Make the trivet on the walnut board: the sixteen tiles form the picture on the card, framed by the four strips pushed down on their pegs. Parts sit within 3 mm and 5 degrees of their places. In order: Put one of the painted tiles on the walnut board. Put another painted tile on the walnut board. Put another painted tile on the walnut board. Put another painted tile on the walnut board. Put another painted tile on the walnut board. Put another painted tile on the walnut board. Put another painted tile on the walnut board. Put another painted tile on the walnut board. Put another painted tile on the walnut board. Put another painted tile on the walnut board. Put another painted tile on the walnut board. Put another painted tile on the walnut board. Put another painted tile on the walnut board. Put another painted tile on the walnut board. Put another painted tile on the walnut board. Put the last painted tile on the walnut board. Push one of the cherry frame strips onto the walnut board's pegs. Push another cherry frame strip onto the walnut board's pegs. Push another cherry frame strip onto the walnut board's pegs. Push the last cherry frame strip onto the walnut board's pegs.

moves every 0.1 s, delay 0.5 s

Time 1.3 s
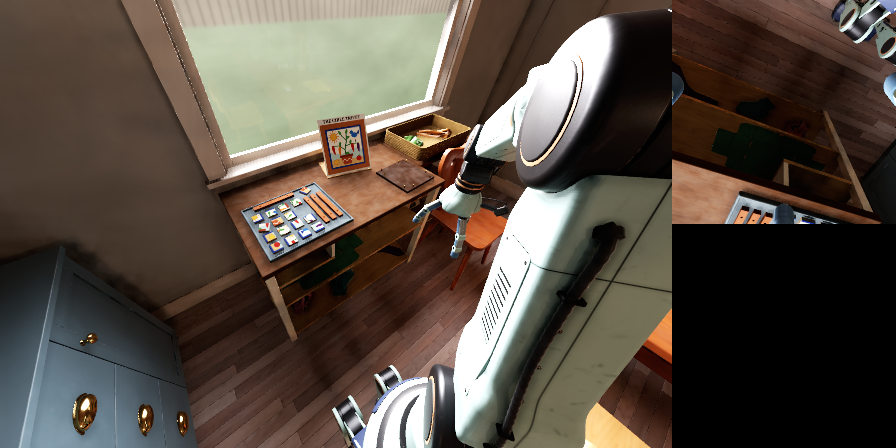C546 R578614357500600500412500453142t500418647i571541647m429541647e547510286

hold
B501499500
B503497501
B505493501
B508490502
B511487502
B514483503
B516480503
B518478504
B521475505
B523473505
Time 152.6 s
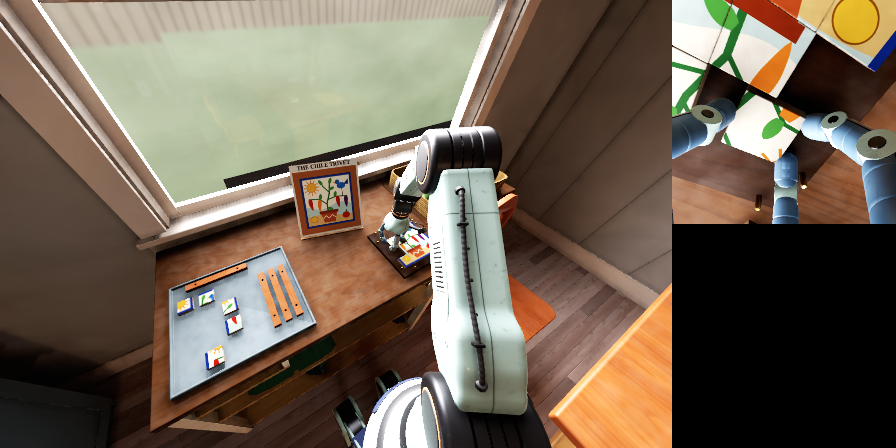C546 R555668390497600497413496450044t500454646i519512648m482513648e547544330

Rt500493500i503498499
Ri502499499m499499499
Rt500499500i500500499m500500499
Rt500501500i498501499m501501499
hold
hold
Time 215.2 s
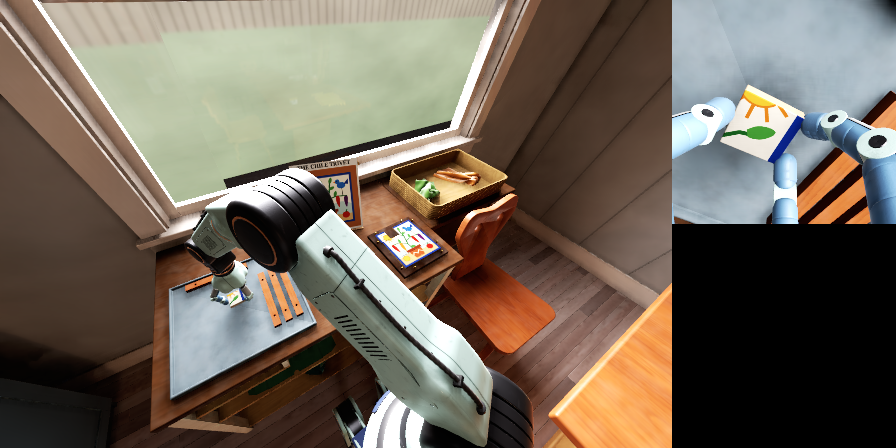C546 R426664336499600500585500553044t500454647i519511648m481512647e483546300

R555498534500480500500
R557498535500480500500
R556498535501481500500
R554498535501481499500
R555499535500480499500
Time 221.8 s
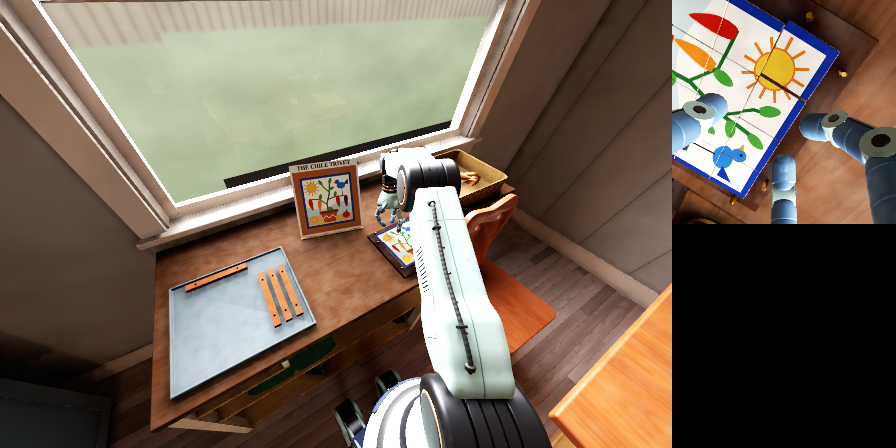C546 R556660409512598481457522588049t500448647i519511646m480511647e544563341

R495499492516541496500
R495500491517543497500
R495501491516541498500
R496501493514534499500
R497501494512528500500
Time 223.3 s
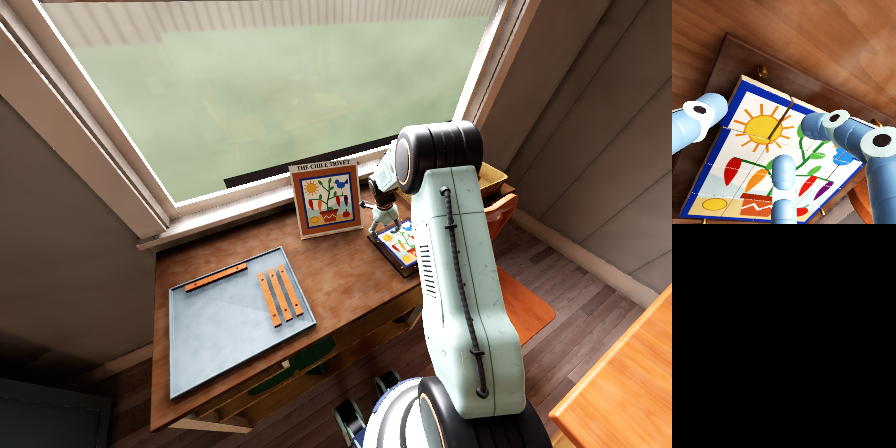C546 R551661401522597513584474548049t500448647i519511646m480511647e537541328

R500508500
R501504501
R502502501
R503501502
R504500502
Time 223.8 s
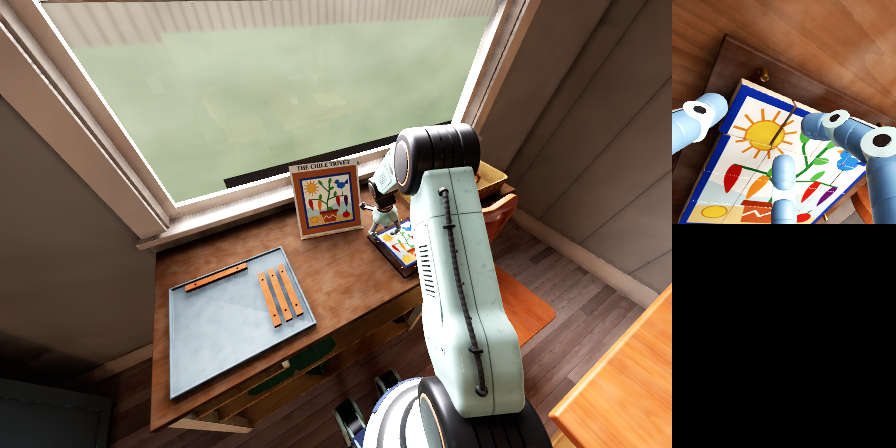C546 R551663401522597513584475548049t500448647i519511646m480511647e537543329

hold
hold
hold
R499497500t500500499
R499493499
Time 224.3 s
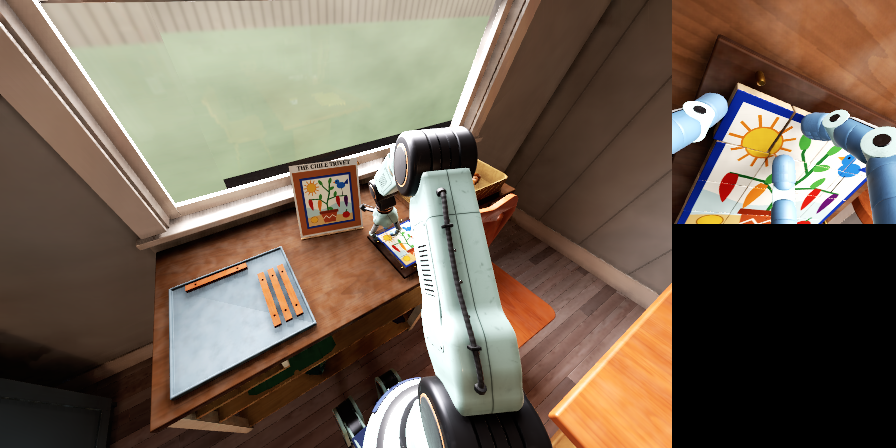C546 R552665401522597513584474548049t500448647i519511646m480511647e538544330

R499486499
R499479499
R498479498499497499500t500500501
R496481497498494498500
R492472495497489498500
R488462491495484497500
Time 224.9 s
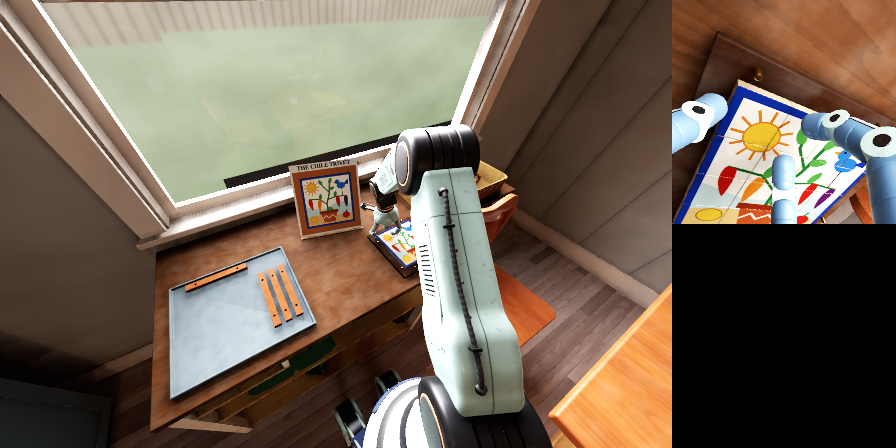C546 R552662401522597513584474548049t500448646i519511646m480511647e538542329

R483449486493478496500
R479442484492474496500
R477439484491471495500
R478443484491471495500
R481453486492475496500
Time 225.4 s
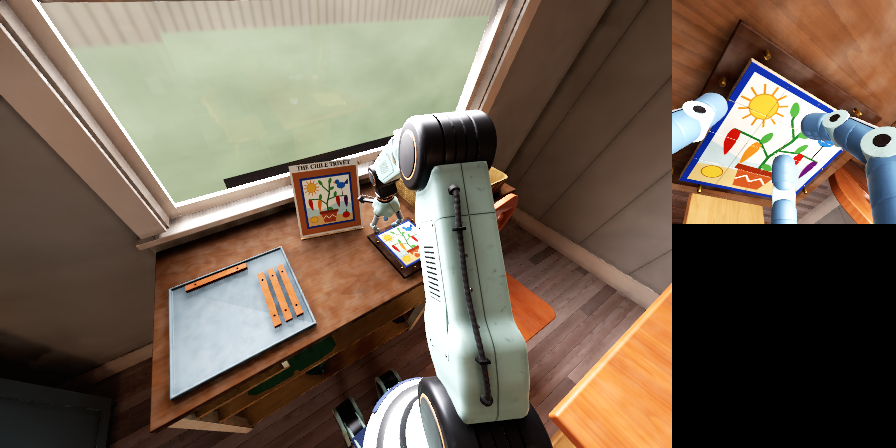C546 R549649399523597513576474559049t500448647i519511646m480511647e537536323

R486466489493482497500
R490477493495487498500
R493486495496491499500
R496492497498495499500
R498497499499498499500
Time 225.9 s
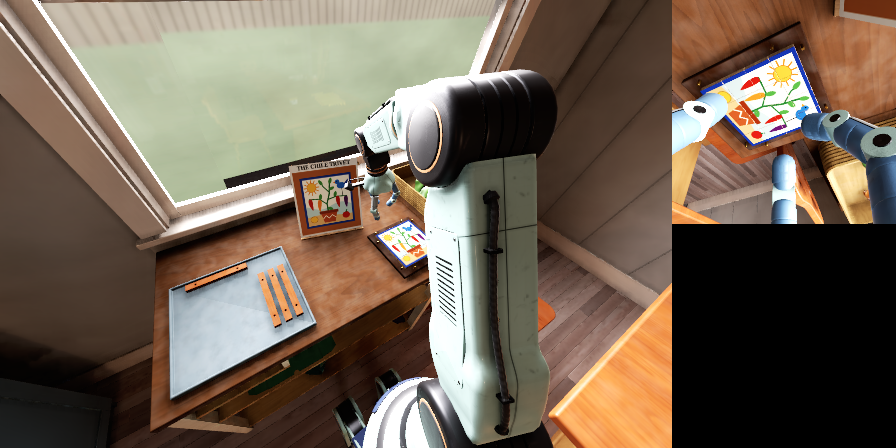C546 R538618391525596511535480591049t500448647i520511646m480511647e534522307

R499499500499499500500
hold
hold
hold
R501502500501504500500
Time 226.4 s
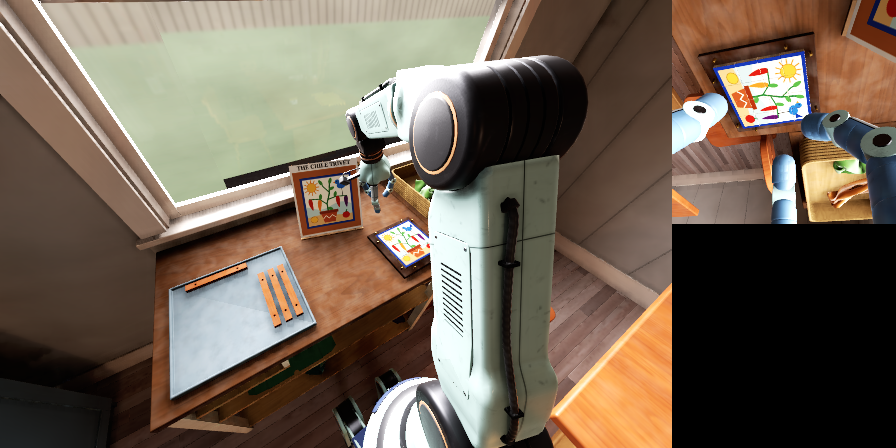C546 R534609388526596510517486598049t500448647i520511646m480511647e533518301

R502505501501509501500
R504510502502517503500
R507515504503526504500
R509522505504535504500
R511529506505543503500
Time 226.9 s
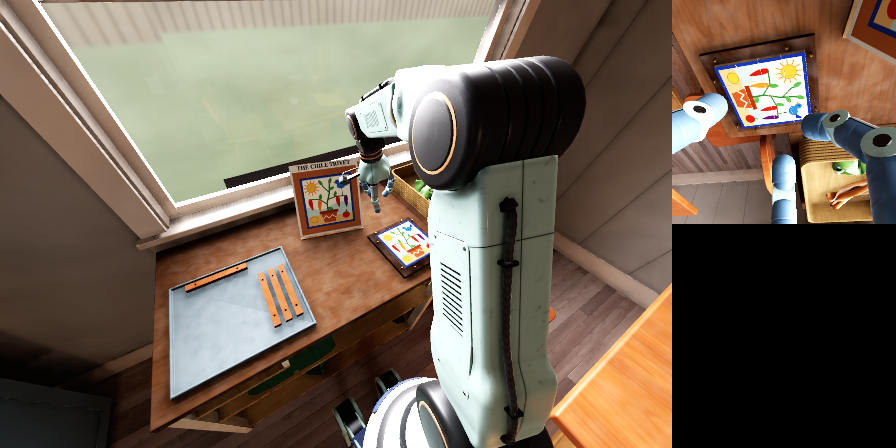C546 R534609388526596509518486597049t500448647i520511646m480511647e533519302

R511532506505547503500
R512532506504547502500
R512534505504547501500
R512535506504547500500
R511535506503546499500
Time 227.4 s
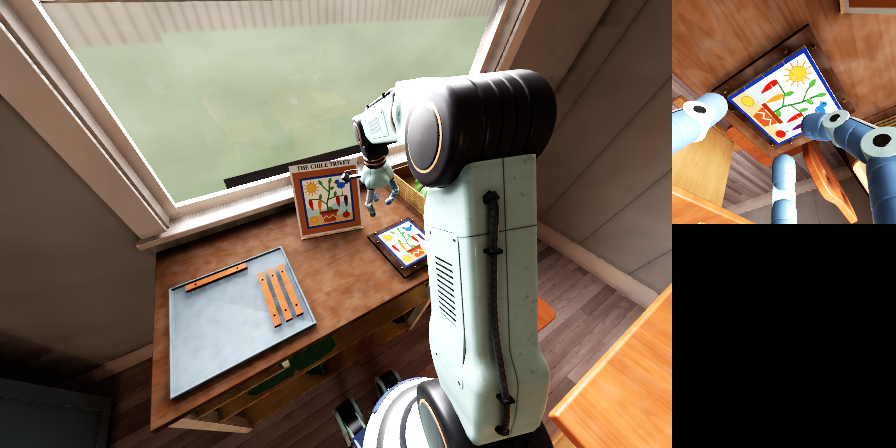C546 R537617389523597503561483578049t500448647i520511646m480511647e533522307

R511537506503548497500
R511538506502547496500
R511538506502546495500
R510533505502539495500
R508527503501530496500
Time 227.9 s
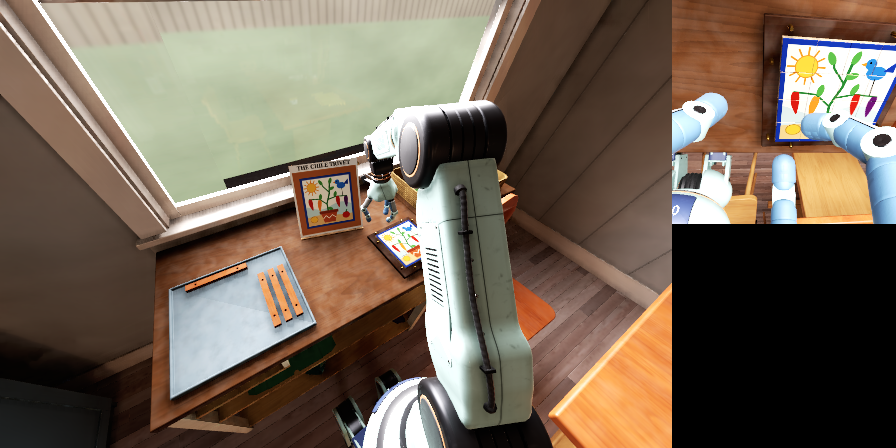C546 R543636392518598491598482500049t500448647i520511646m480511647e536532320

R505519502501521497500
R503513502501514498500
R502508501500508499500
R501504500500505499500
R501501500
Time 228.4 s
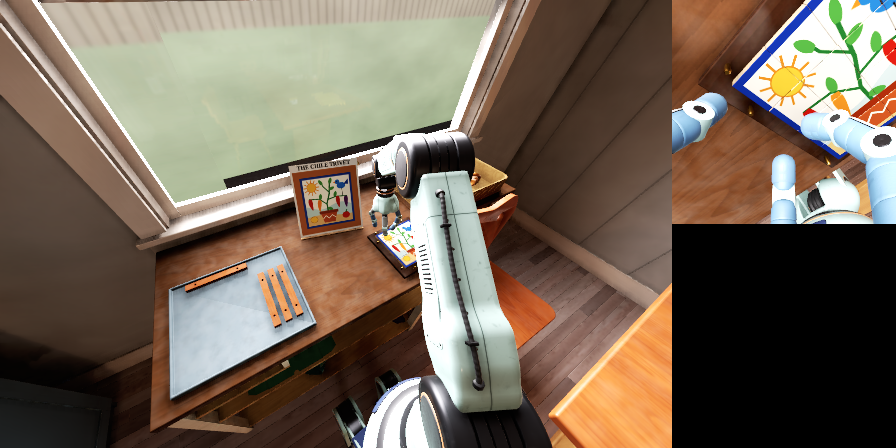C546 R550656395514597479561475425049t500448647i520511646m480511647e540550334

hold
R500500500
hold
R500501500
R500505500
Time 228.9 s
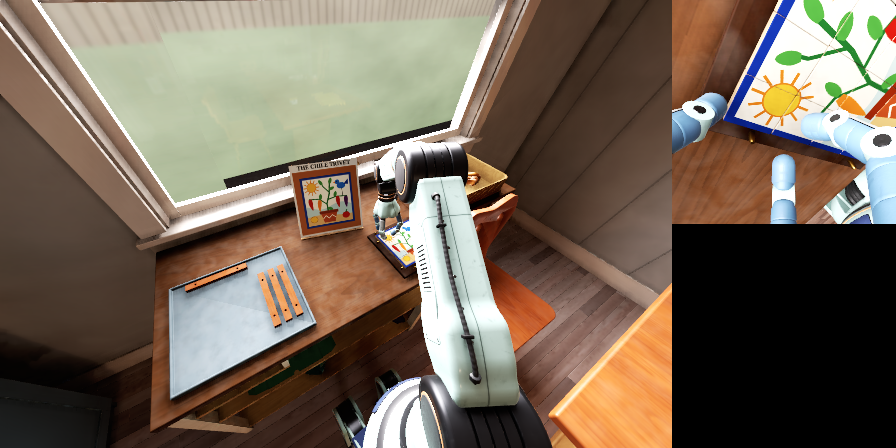C546 R551660395513597477548474416049t500448647i520511646m480511647e541553336

R500510499
R500511499
R500509500
R501505499
hold
R501500498
R501500498
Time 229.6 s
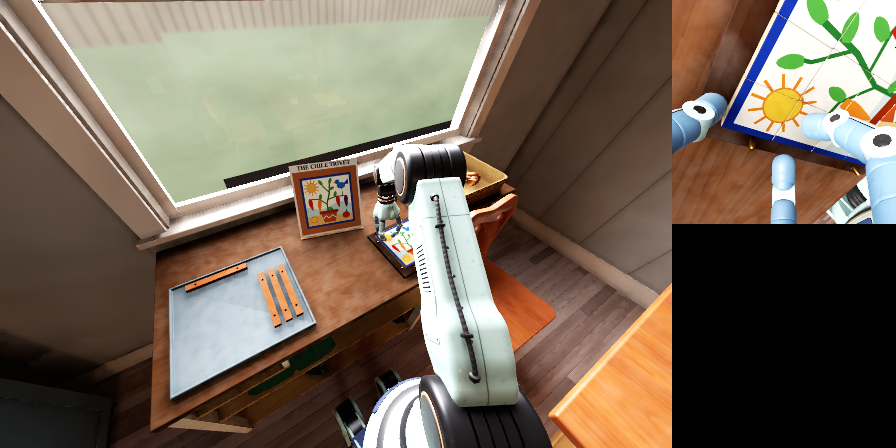C546 R551663395513597477548474416049t500448647i520511646m480511647e541554336

hold
hold
hold
R501500499
hold
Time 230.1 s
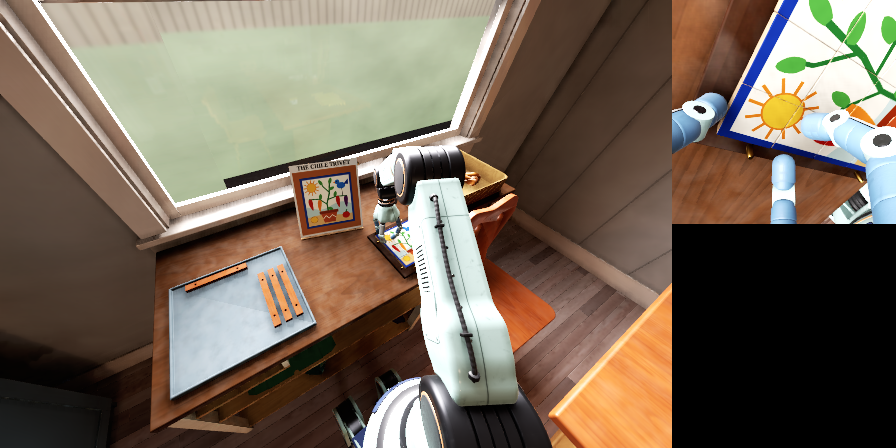C546 R551665394513597478548474416049t500448647i520511646m480511647e541555337

hold
Rt500500499
Rt500501499
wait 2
R499497501t500502500
R499493501t500502501
R499485501t500501501
R499480499t500499500
R496486497500498501500
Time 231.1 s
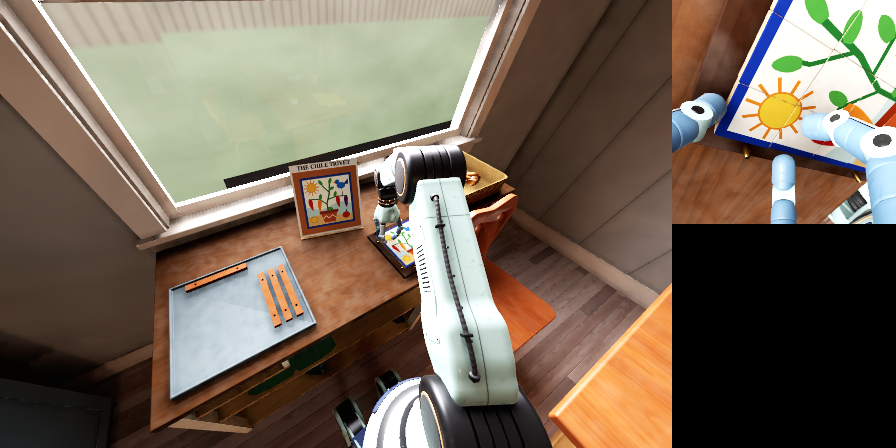C546 R551665394513597478548474416049t500447646i520511646m480511647e541554337

R490494494500495501500t500499500
R479498489500492502500
R469498484500488504500
R456499476500483505500
R448499472501480506500
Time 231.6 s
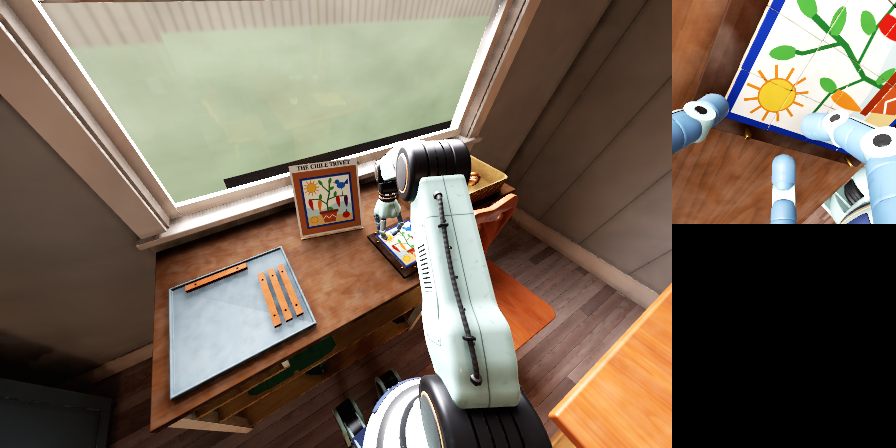C546 R551659394513597478548475416048t500449647i520511646m480511647e541551335

R445500470501478506500
R445501469500478506500
R445501470501478506500
R443501469501477506500
R444502469501478505500
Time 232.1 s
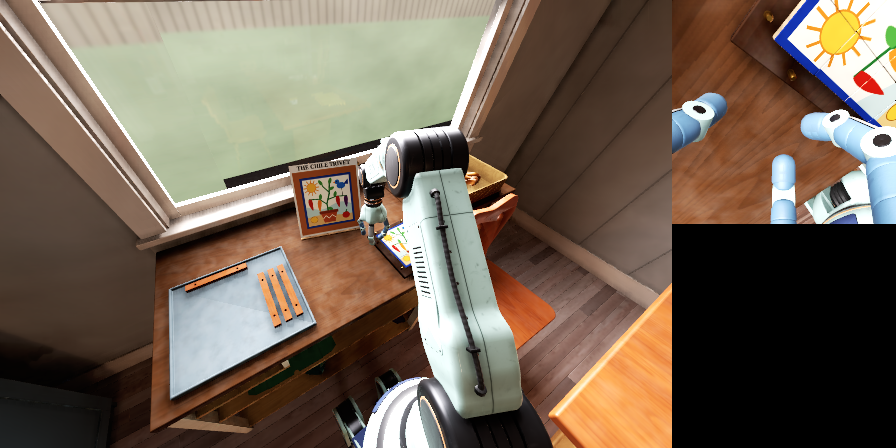C546 R530657384511598482571480433049t500448647i520511646m480511647e531541327

R444503470501478505500
R444504470502478505500
R444504469502478505500
R444505469502477505500
R445506470502477504500
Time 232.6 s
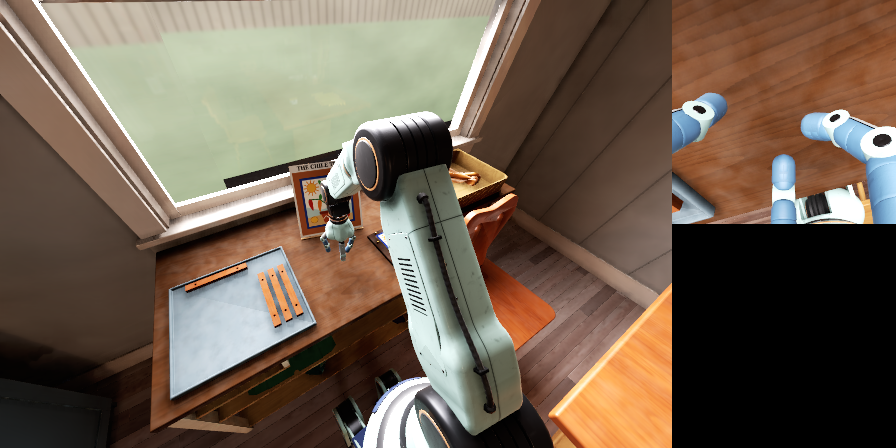C546 R503658369508599488593488465049t500448647i520511646m480511647e521535319

R443507470502477504500
R445506471502478504500
R454506475502482503500
R463505480502486502500
R474505486501489502500
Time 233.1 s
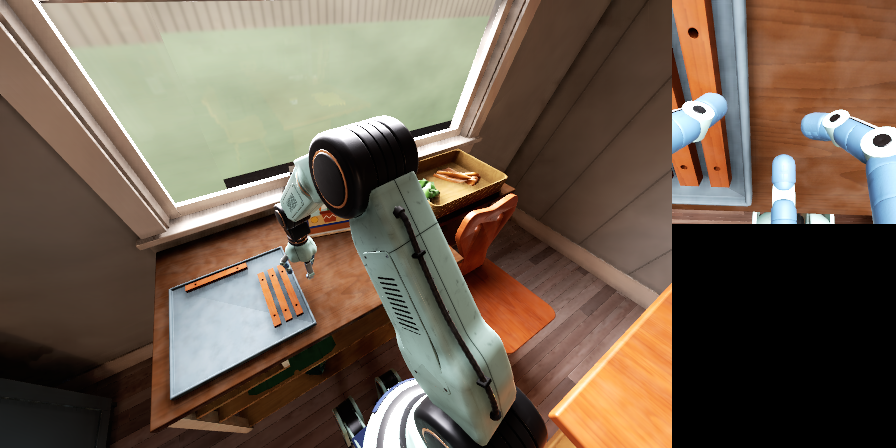C546 R468661351504600495599497512049t500448647i520511646m480511647e504534309

R483504491500493502500
R490502495500496501500
R495501497
hold
hold
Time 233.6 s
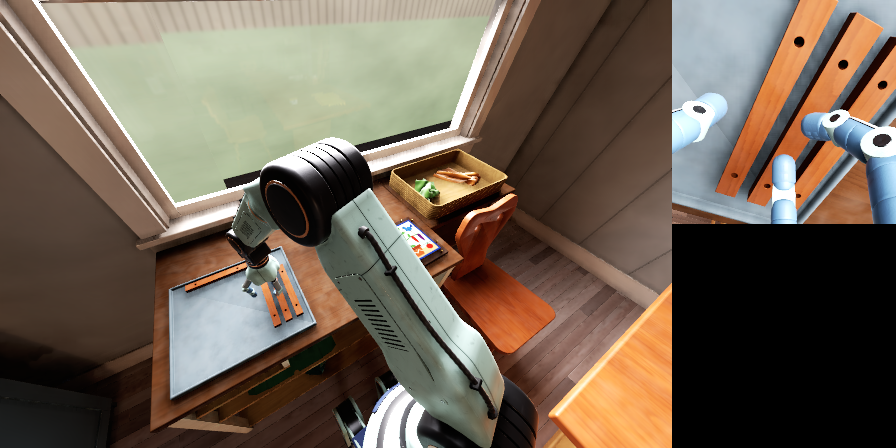C546 R445664339501600500590499543049t500448647i520511646m480511647e493538303

hold
Rt500520500i510506500m489506500
Rt500517502i511506501
Rt500517501i511506500m489507500
Rt500516499i512507500m488507500
Rt500516498i512507500m489507500
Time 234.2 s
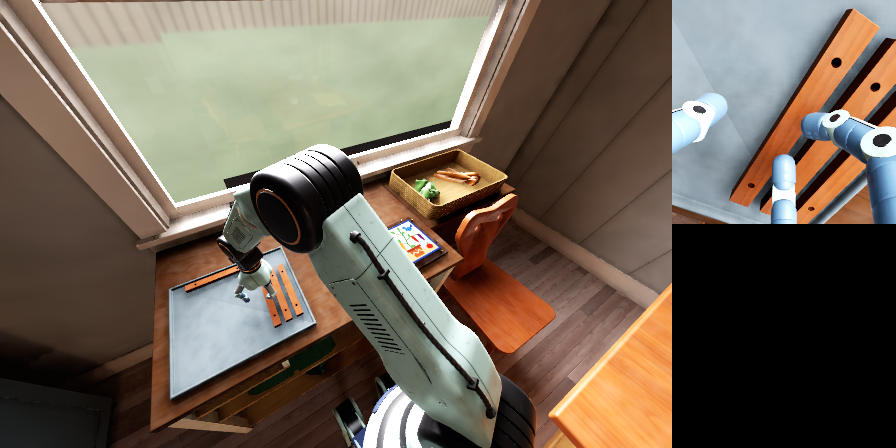C546 R442665337500600500589500546049t500448647i520511646m480511647e491539302

hold
hold
Rt500502500
hold
hold
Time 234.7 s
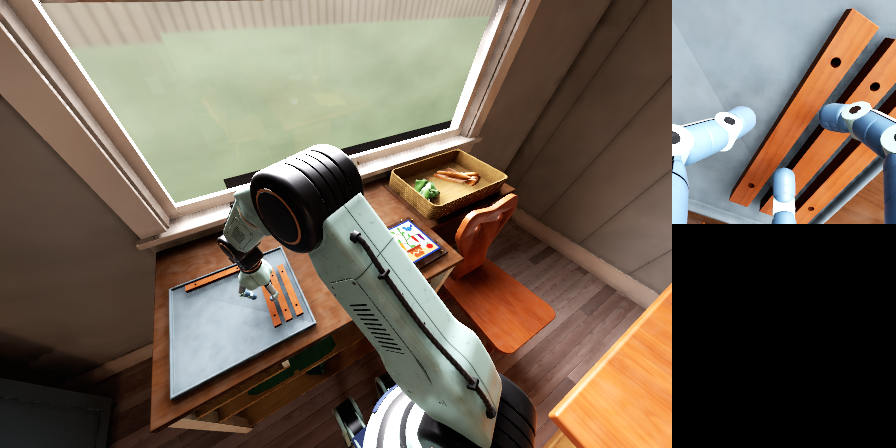C546 R442665337500600500589500546054t500472648i533519647m466520647e492539302

R501506501
R501511501501500500500
R500511500
R500507499
R498504499
R496501498
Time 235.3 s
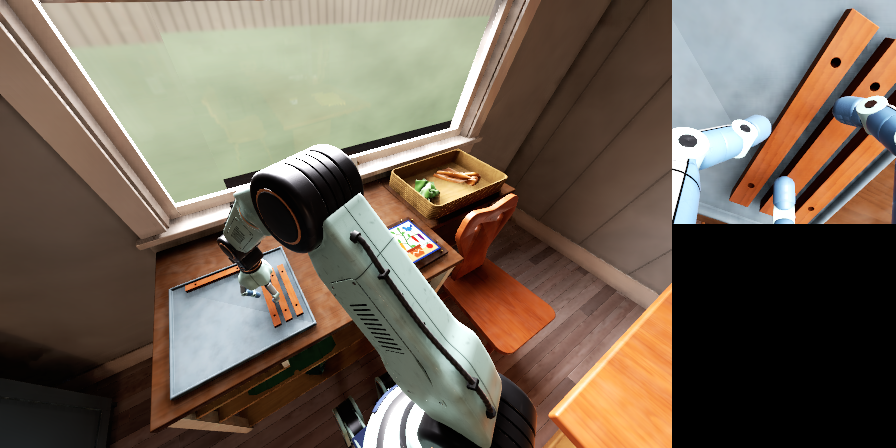C546 R442666337500600500589500546059t500481647i540523647m460523647e491540303

R495500498
R497500499
R500501500
R502502501
R502503501
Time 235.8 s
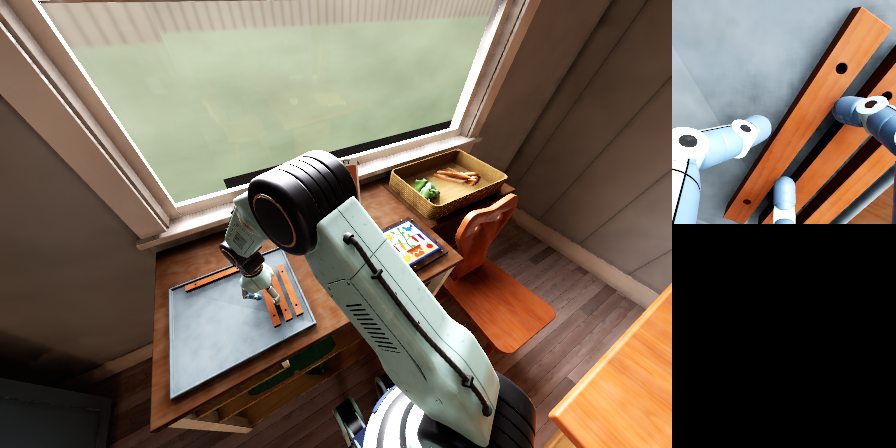C546 R442669337500600500589500546059t500481647i541523647m460524647e490542303

R501503500
R500502500
R500501500
hold
hold
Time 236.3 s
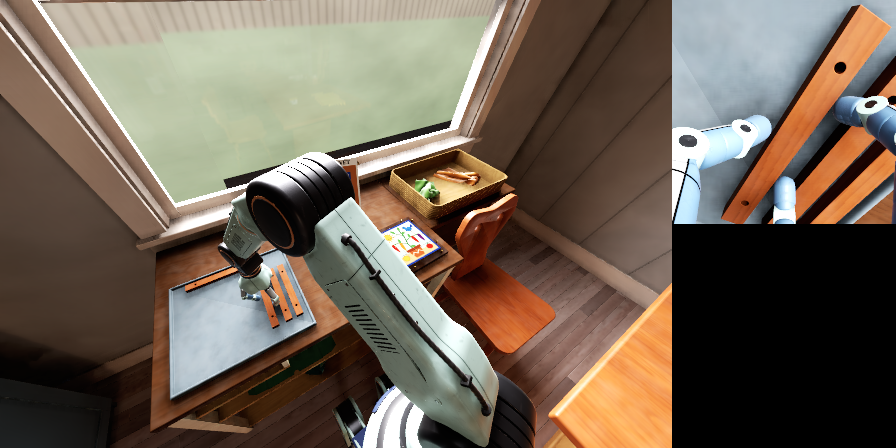C546 R441670337500600500589500546059t500481647i541523647m460524647e489542303

Rt500504501i497498500m503498500
Rt500505500
Rt500506499
Rt500508498
Rt500507498
Rt500506499m501499500
Rt500506499i498498499m501497500
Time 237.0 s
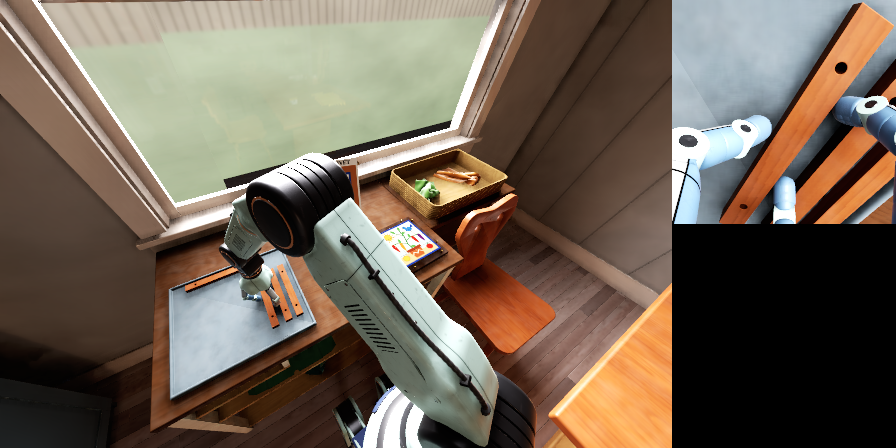C546 R441671337500600500589500546058t500481647i540523647m460523647e489543303

Rt500506499i498497499m501495500
Rt500508498i498496499m502494500
Rt500507497i498494499m502492499
Ri498493499m503492499
hold
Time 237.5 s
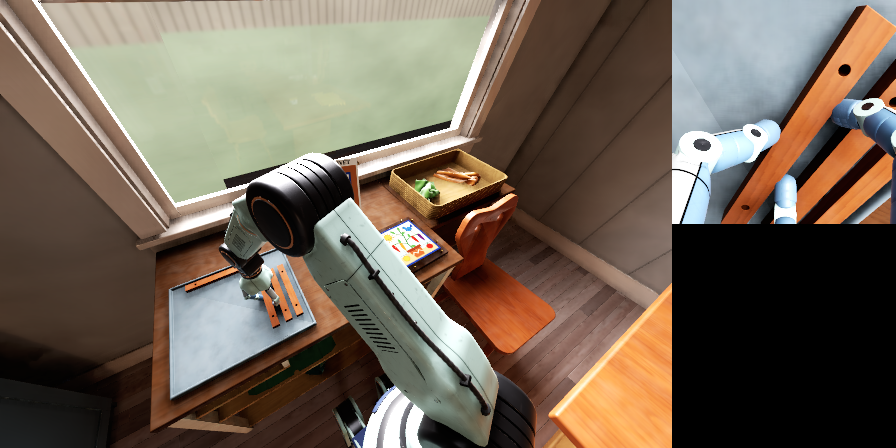C546 R441670337500600500589500546051t500488647i538523647m462523647e489543303

R500500500
R500493500
R500486500
R500481500
R500481500
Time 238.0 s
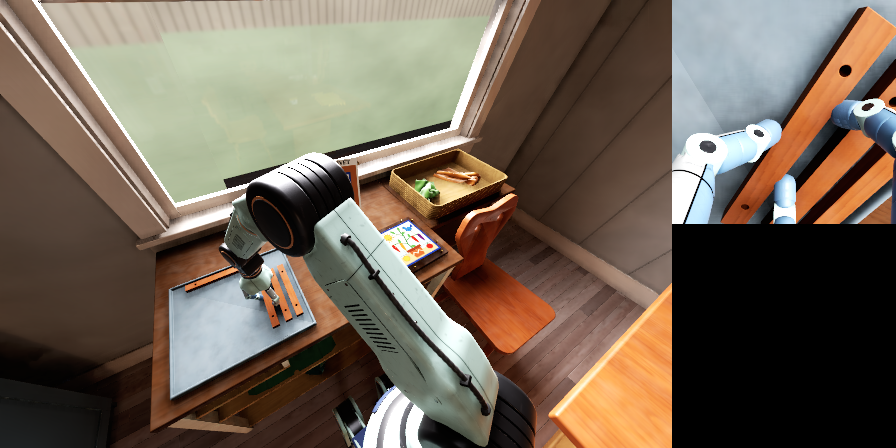C546 R441670337500600500589500546049t500489648i537523646m462522647e489543303

R500488500
hold
hold
hold
R505498502
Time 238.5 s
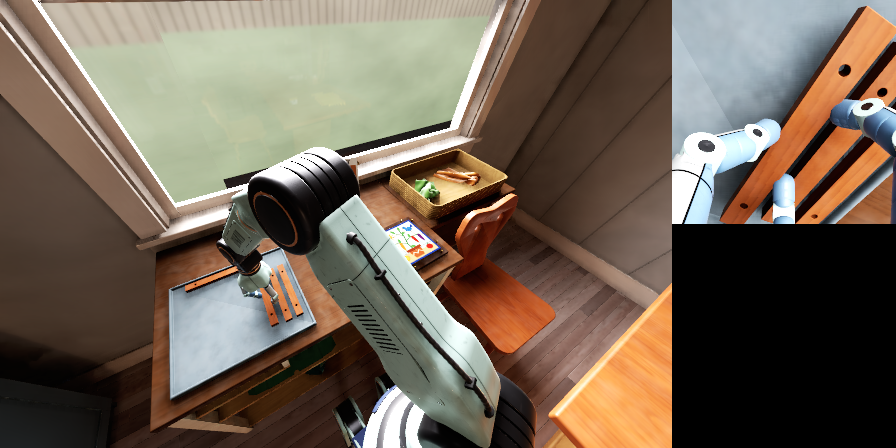C546 R441665337500600501589500546049t500488648i537522646m462521647e491539302

R511496504
R521495508500499500500
R531494512499499500500
R543493517
R552493521
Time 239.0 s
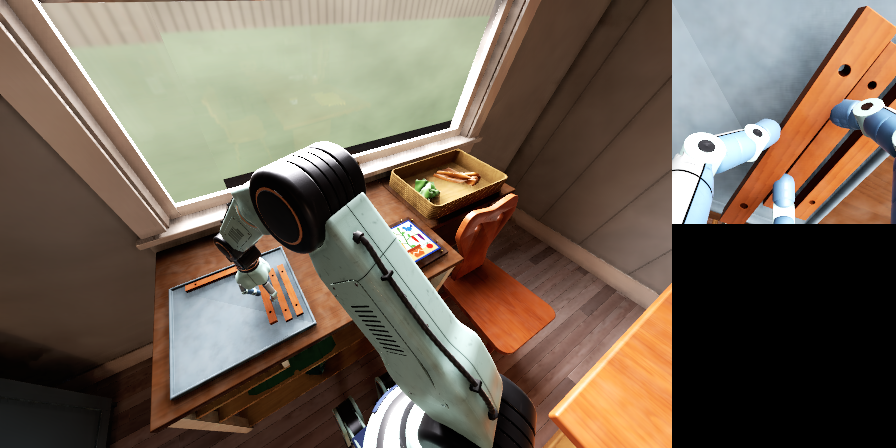C546 R442662337500600500589500546049t500488648i537522646m462521647e492538301

R555494522500499500500
R557495522500499501500
R555496522500499500500
R555497522499499500500
R555499522
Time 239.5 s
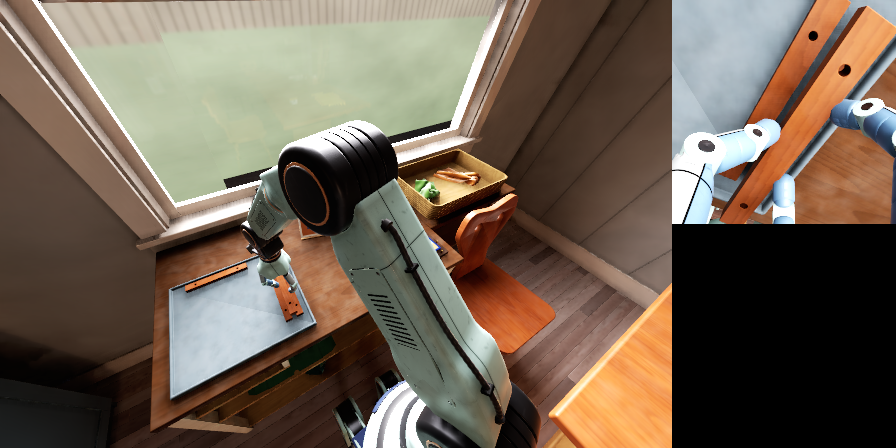C546 R458659343500600500588500547049t500488648i537522646m462521647e500533303

R555500522500499500500
R556501522
R556502522500499499500
R556503523
R556504523500499500500
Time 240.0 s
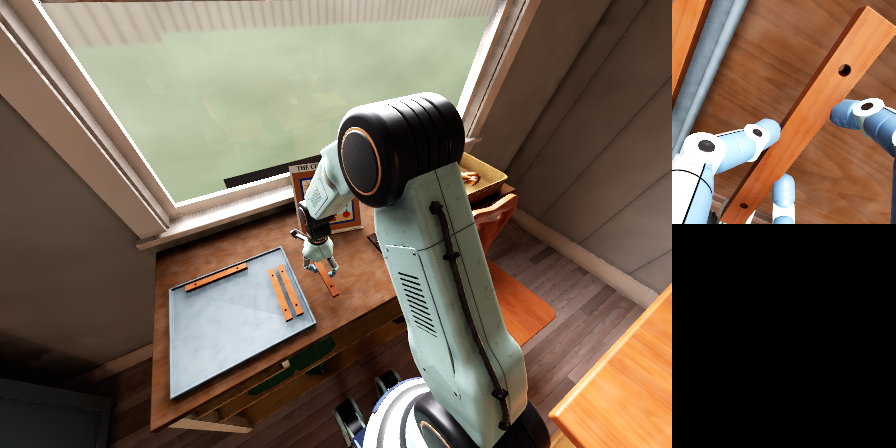C546 R493657356498600499588503548049t500488648i537522646m462521647e519526308

R555506522
R555506522500499500500
R546506518
R536506514
R525505510
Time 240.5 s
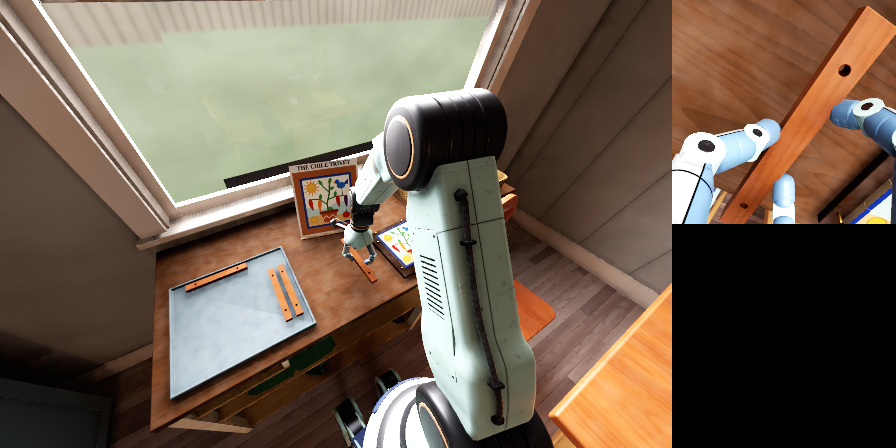C546 R523658368497600498587504550049t500488648i537522646m462521647e532528314

R517504507
R510503504
R505502502
hold
hold
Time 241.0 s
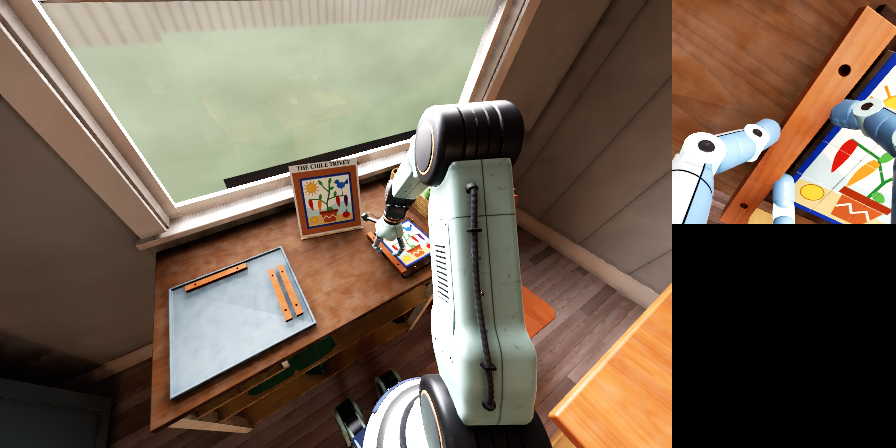C546 R546661377496600498586504550049t500488648i537522646m462521647e542533321

hold
R500503500499499500500
R500506499499499501500
R500506499
R500504500
R500503500
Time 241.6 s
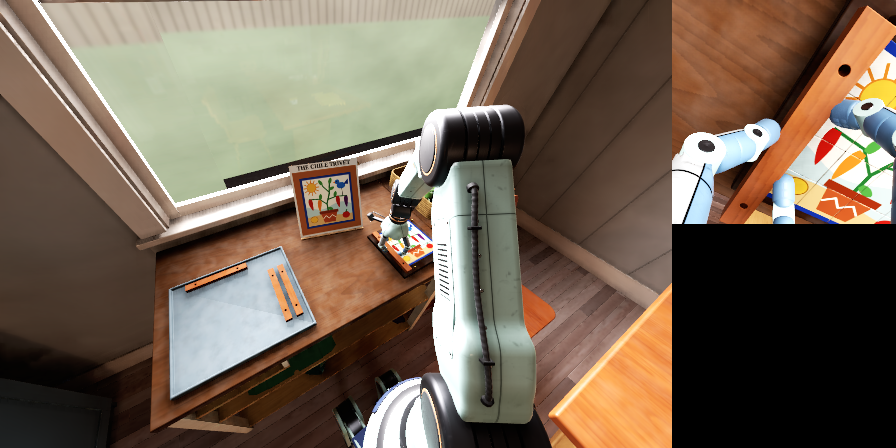C546 R549662378497600498586504550049t500488648i537522646m462521647e544534322

hold
R500501500
R500502500
R500503500
hold
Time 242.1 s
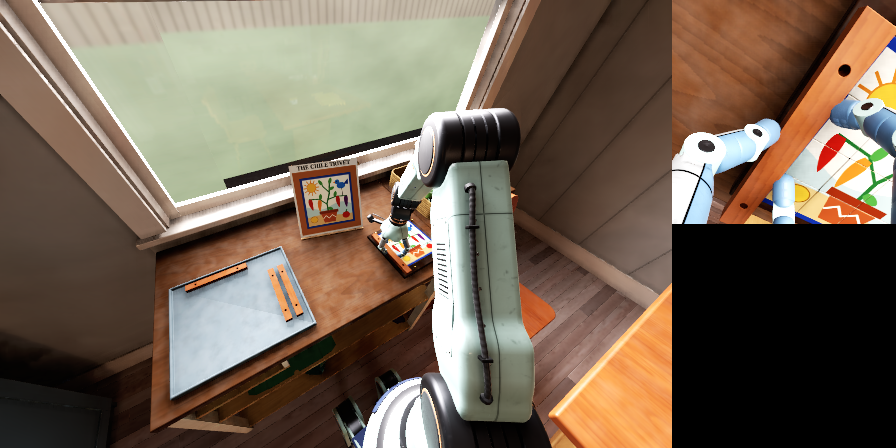C546 R549664378496600497586505551049t500488648i537522646m462521647e544536324

R500501500
hold
hold
Rt500496499i503502500m497502500
Ri504502500m496503500
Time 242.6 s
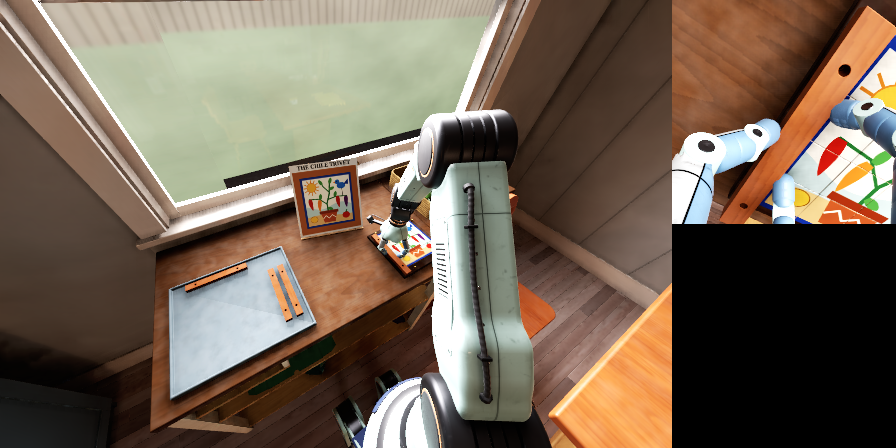C546 R549666378496600497586505551049t500488648i537522646m462521647e544536324

Rt500496499i506503500m494503500
Rt500496499m494503500
Rt500494500i501500500
Rt500495501i497498500m499500501
Rt500497501i495498500m504498501
Ri496498500m505497501
Ri499500500m506496500
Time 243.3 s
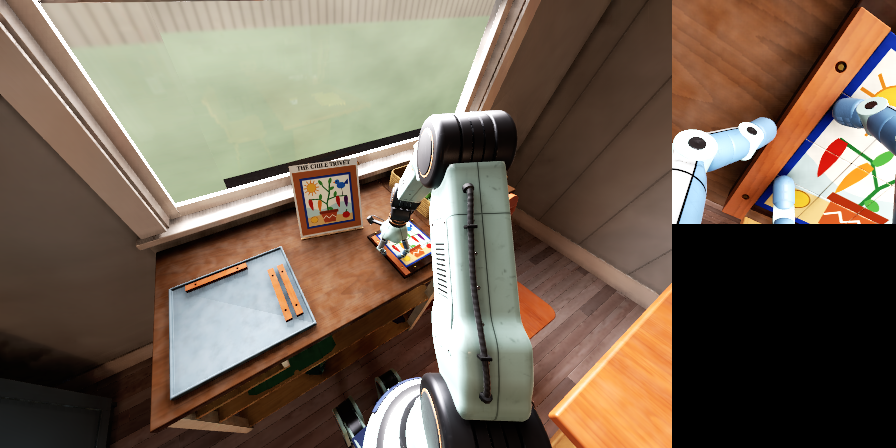C546 R549666378496600497586505551056t500484647i540524646m460523647e544536324

Rm507496499
R499501501m507496499
Rm506497499
Rm506498499
Rm505499499
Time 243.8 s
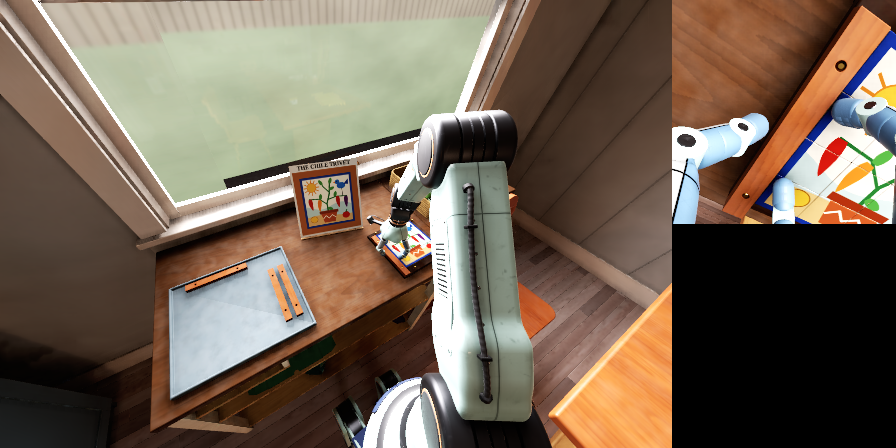C546 R550666378496600497586505551060t500479647i538523646m458524647e544536324

R500500500m499502500
R500496500m496502500
R499492498m495502501
R495494492499501502500t500501500i501500501
R491499487498502503500i501500500m497501500
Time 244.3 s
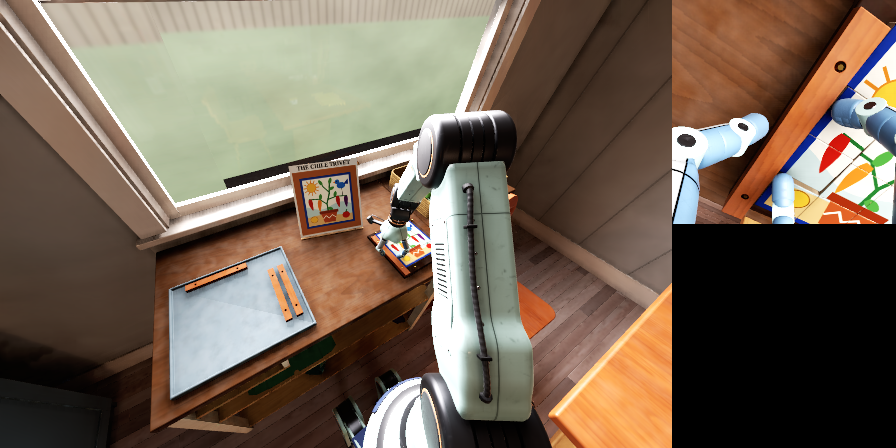C546 R549666378496600497586505551055t500479647i539523646m465520646e544536324

R493502491t500502499i501500500m498501500
R497504497i501500500
R499505500500500501500m499501500
R500505500
hold
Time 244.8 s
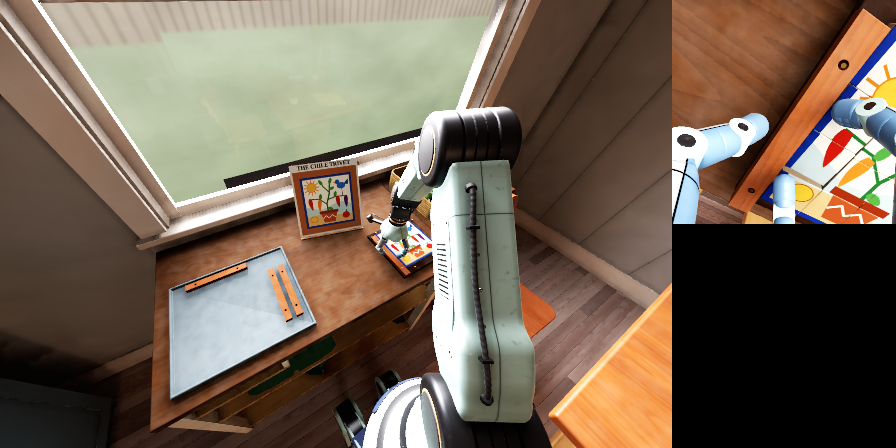C546 R548664376495600497586506551058t500479647i539523646m462522647e544535323

Ri503501501m499502501
R500504500m500503501
hold
R500502500i504502501m500504501
R500490500m499505502
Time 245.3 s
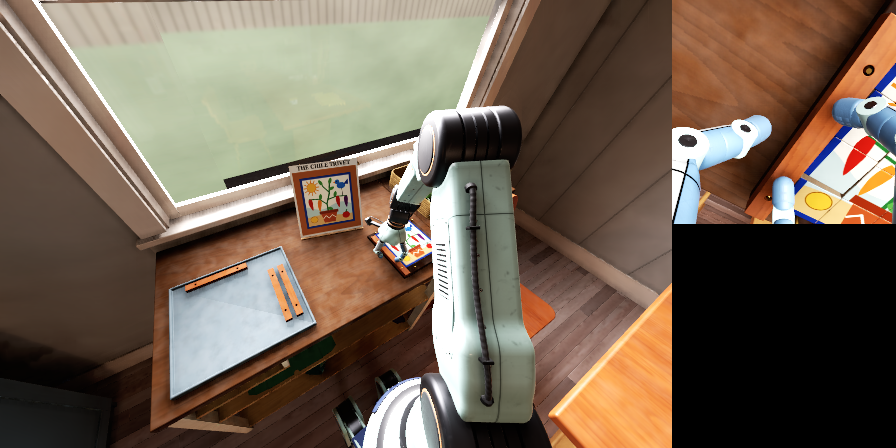C546 R546665374493600496586508550058t500481646i540523646m460523646e543534323

R499478500i505502501
R496480498i501500500m499500500
R490492495i498499499m500497499
R479498493500500499500
R468499489i497499499m500498499
R456498485500501499500
R448499481501501499500i499500500
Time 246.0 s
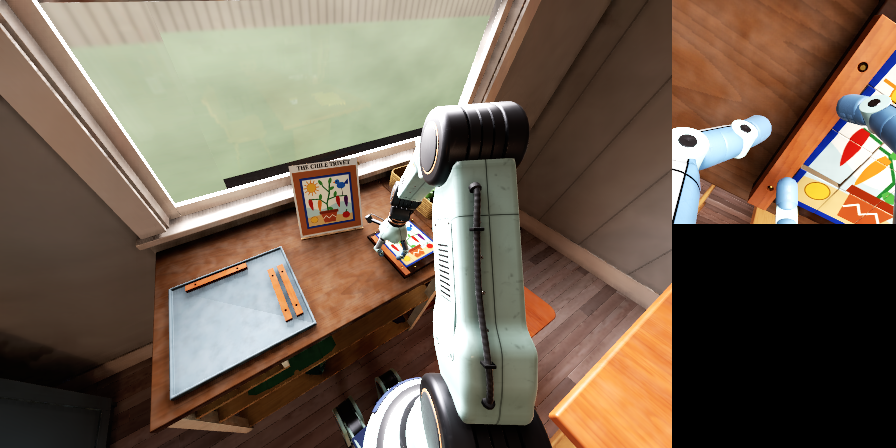C546 R546660374493600496586508550063t500481646i543525647m459527648e543532320

R445500480501501499500
R445500481
R444502480500501499500
R444503480
R445503480501500500500
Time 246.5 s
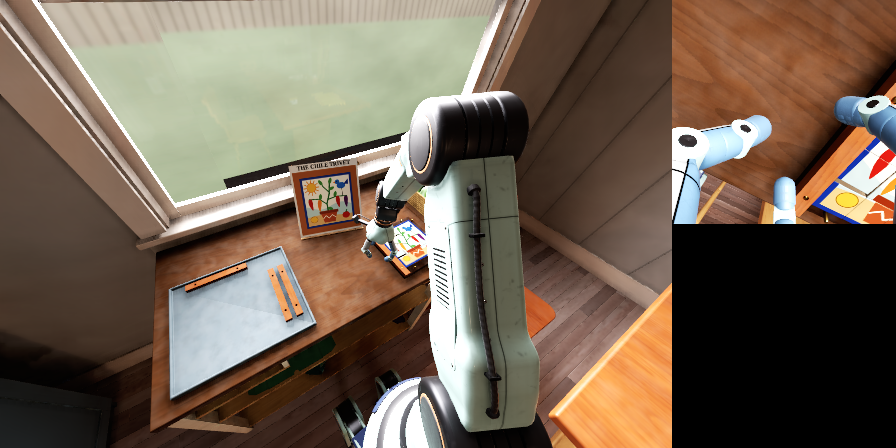C546 R532658369494600496587507549059t500481646i541524646m459524647e536528315

R444504480501500500500
R444505480500501499500
R445505481500501499500
R445506481501501500500
R446507481501501500500
